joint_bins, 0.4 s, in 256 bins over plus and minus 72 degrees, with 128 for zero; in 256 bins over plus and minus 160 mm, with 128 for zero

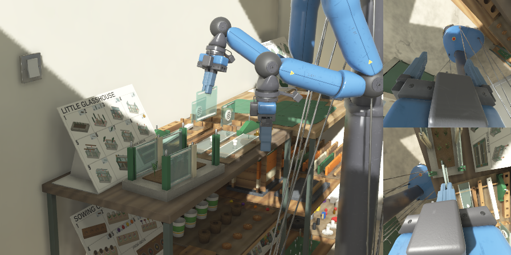R joints -4 -6 131 17 -112 -48, 399 -133 279, 19 29 -94, 87 -50 2, 3. L joints 15 -35 142 0 -107 -15, 211 251 216, 0 0 -100, 0 -100 0, 94. Torso joints 837. Base. Camera 301 1918 734, 7 -96 -28, -100 -7 1

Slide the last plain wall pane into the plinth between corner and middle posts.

93 137 122 117 132 160 0 128 128 128 128 128 128 255 128 128 128 128
